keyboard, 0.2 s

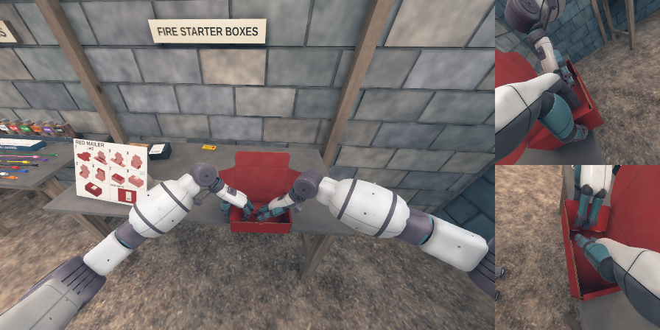R 146 645 394, 17 95 -27, -78 30 55, 35, tips 73 128 92, 37 177 120, 7 190 126. L -46 621 429, 1 100 0, -100 1 4, 48, tips 22 -23 153, 30 -92 154, 6 -93 155. Base. Camera 1457, 0 62 79, 100 0 0

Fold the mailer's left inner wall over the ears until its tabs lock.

R> x16 middle 0 1 -1 L> f1 x15 thumb -1 1 0
